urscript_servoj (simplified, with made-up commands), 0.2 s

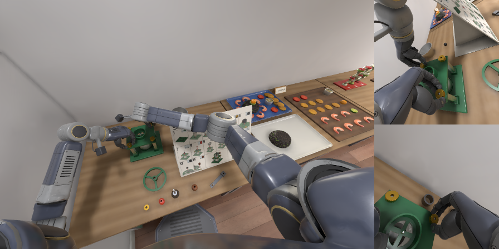R joints -11 67 -74 58 28 -74 67, 578 126 135, 0 0 -100, 100 5 0, 17, tips 10 29 124, 24 60 125, 7 62 125, -10 40 62, -21 40 56. L joints 67 41 -68 98 64 -82 -40, 464 227 135, 0 0 -100, -59 81 0, 17, tips 19 -28 124, 24 -62 125, 6 -59 125, -10 -40 63, -21 -39 57. Torso joints 697. Base. Camera 109 -10 692, 61 -10 -79, -17 -99 0
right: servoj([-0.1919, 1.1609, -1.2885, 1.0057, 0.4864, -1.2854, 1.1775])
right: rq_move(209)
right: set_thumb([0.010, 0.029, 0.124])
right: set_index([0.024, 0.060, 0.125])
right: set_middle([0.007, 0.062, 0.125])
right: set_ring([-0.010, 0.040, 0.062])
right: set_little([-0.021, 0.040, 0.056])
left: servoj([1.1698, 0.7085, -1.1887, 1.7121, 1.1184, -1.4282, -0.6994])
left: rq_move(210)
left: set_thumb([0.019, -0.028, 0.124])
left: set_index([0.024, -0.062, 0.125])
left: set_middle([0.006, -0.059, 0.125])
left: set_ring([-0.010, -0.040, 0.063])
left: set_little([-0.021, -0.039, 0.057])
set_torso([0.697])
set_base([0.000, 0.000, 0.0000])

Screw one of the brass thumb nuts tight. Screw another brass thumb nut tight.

right: servoj([-0.3345, 1.1860, -1.2330, 0.8511, 0.4219, -1.4503, 1.4445])
right: rq_move(253)
right: set_thumb([0.019, 0.046, 0.120])
right: set_index([0.023, 0.054, 0.123])
right: set_middle([0.006, 0.055, 0.122])
right: set_ring([-0.010, 0.040, 0.059])
right: set_little([-0.020, 0.040, 0.055])
left: servoj([1.0791, 0.8087, -1.1584, 1.5624, 1.3208, -1.5217, -1.0139])
left: rq_move(252)
left: set_thumb([0.015, -0.042, 0.120])
left: set_index([0.023, -0.052, 0.122])
left: set_middle([0.006, -0.051, 0.122])
left: set_ring([-0.010, -0.040, 0.060])
left: set_little([-0.020, -0.040, 0.055])
set_base([0.000, 0.000, 0.0002])
